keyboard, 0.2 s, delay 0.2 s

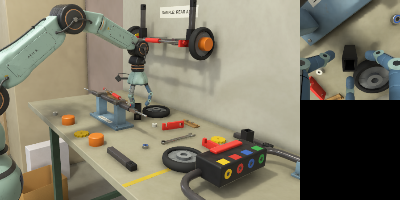R -50 341 1245, 1 100 0, 46 -1 89, 66, tips 0 -41 147, 35 20 146, -35 21 147. Base. Camera 422, 1 25 97, 100 -2 0

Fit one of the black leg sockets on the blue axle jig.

> f6
